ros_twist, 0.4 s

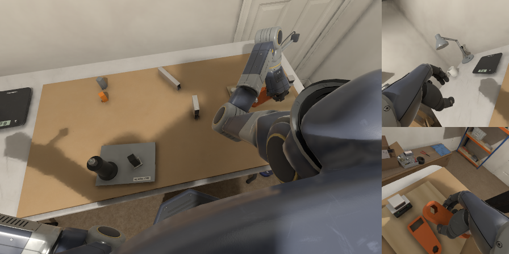R 353 -547 108, 16 -20 -97, -99 -7 -15, 38, tips 15 19 124, 24 73 125, 6 72 125, -10 41 57, -22 41 51. L 471 485 232, 42 29 -86, -71 -50 -51, 40, tips 15 -19 125, 24 -74 125, 6 -74 126, -10 -40 66, -21 -39 59. Base. Head -27 63. Camera 89 -30 708, 40 -21 -89, -46 -89 0

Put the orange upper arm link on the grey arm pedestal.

right_twist: {linear: {x: 0.071, y: 0.050, z: 0.090}, angular: {x: -0.43, y: -0.19, z: 0.53}}
right_gripper: {position: 0.024}
right_thumb: {thumb_x: 0.000, thumb_y: 0.000, thumb_z: 0.000}
right_index: {index_x: 0.000, index_y: 0.000, index_z: 0.000}
right_middle: {middle_x: 0.000, middle_y: 0.000, middle_z: 0.000}
right_ring: {ring_x: 0.001, ring_y: 0.004, ring_z: -0.002}
right_little: {little_x: -0.002, little_y: 0.004, little_z: -0.001}
left_twist: {linear: {x: 0.000, y: 0.000, z: 0.000}, angular: {x: 0.00, y: 0.00, z: 0.00}}
left_gripper: {position: 0.041}
left_thumb: {thumb_x: 0.000, thumb_y: 0.000, thumb_z: 0.000}
left_index: {index_x: 0.000, index_y: 0.000, index_z: 0.000}
left_middle: {middle_x: 0.000, middle_y: 0.000, middle_z: 0.000}
left_ring: {ring_x: 0.000, ring_y: 0.000, ring_z: 0.000}
left_little: {little_x: 0.000, little_y: 0.000, little_z: 0.000}
cmd_vel: {linear: {x: 0.000, y: 0.000}, angular: {z: 0.000}}
head: {pan: 0.00, tilt: 0.00}
